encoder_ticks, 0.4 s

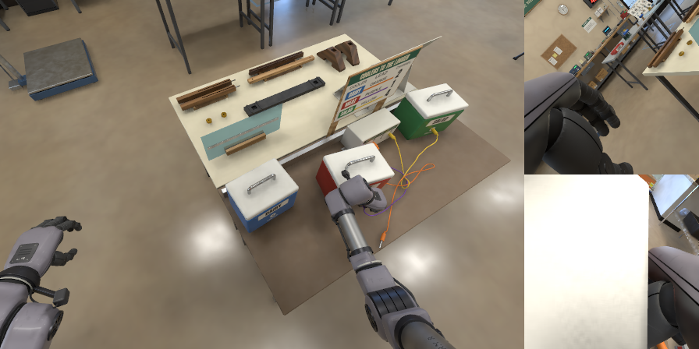R joints 13 11 69 -27 -83 95, 460 -474 840, 2 -1 -100, -7 -100 1, 6, tips 14 36 124, 21 57 126, 5 56 125, -12 43 56, -28 40 51. L joints -12 46 126 20 -50 20, 488 394 1074, 38 8 -92, -92 17 -36, 40, tips 15 -19 124, 23 -75 126, 5 -74 125, -13 -75 122, -34 -75 110. Torso joints 563. Base. Head -15 60. Camera 224 -17 1659, 48 -13 -87, -26 -97 0
2200,2175,2835,1743,1098,3128,6,14,36,124,21,57,126,5,56,125,-12,43,56,-28,40,51,1909,2567,3479,2276,1484,2280,40,15,-19,124,23,-75,126,5,-74,125,-13,-75,122,-34,-75,110,563,0,0,2048,1878,2731

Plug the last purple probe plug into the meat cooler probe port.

2157,2187,2887,1760,1139,3115,9,14,33,124,21,59,126,5,57,125,-12,43,56,-27,40,51,1909,2566,3478,2276,1484,2279,40,15,-19,124,23,-74,126,5,-74,125,-14,-74,122,-34,-75,110,563,0,0,2048,1878,2731
